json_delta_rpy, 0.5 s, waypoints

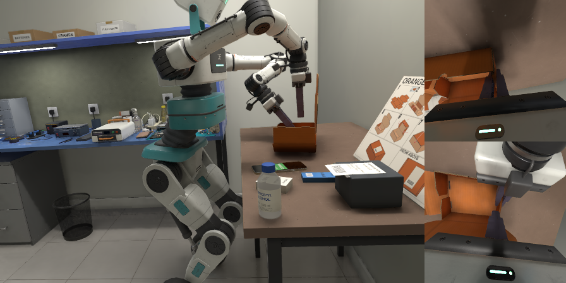R 450 65 110, 3 7 -100, -1 100 7, 0. L 424 83 41, 62 1 -79, -1 100 0, 7. Base. Camera 492 -1135 303, -32 92 -23, 95 31 -8

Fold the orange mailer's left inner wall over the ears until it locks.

{"right": {"position": {"x": 0.5, "y": 12.8, "z": -36.7}, "rotation": {"roll": 0.4, "pitch": -0.3, "yaw": 0.0}}, "left": {"position": {"x": 0.2, "y": -0.3, "z": -0.3}, "rotation": {"roll": -0.7, "pitch": 0.1, "yaw": 0.1}, "grip": 0.00}}
